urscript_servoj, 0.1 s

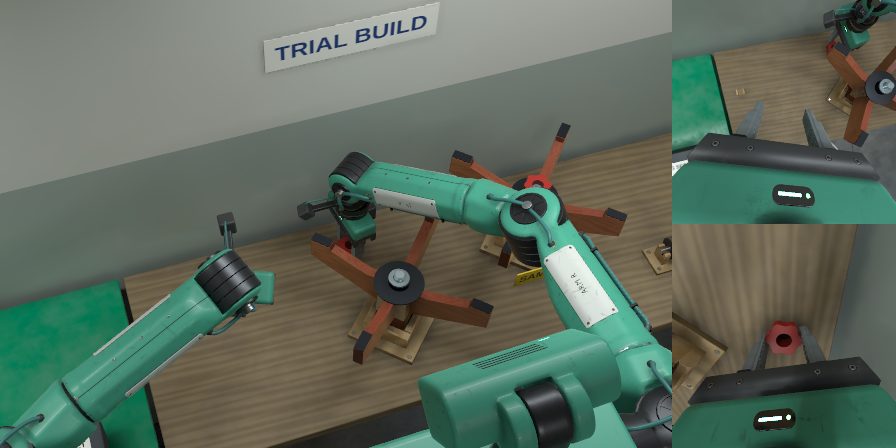R joints 82 5 -113 44 -77 68 -61, 748 -65 817, -2 1 -100, 99 15 -1, 46. L joints 73 52 -67 125 -115 85 47, 559 188 1071, 46 -17 -87, -37 -93 -2, 58. Torso joints 672. Base. Camera -244 327 2368, 55 -20 -81, -32 -95 2
servoj([1.4226, 0.0853, -1.9671, 0.7611, -1.3525, 1.1853, -1.0635]) # right
rq_move(147) # right
servoj([1.2813, 0.9128, -1.1617, 2.1899, -2.0089, 1.4769, 0.8168]) # left
rq_move(120) # left
set_torso([0.672])
set_base([0.000, 0.000, 0.0000])

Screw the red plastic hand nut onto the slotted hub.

servoj([1.4460, 0.1028, -1.9675, 0.8051, -1.3577, 1.1870, -1.0475]) # right
rq_move(170) # right
servoj([1.2814, 0.9128, -1.1617, 2.1909, -2.0092, 1.4774, 0.8176]) # left
set_base([0.000, 0.000, 0.0001])
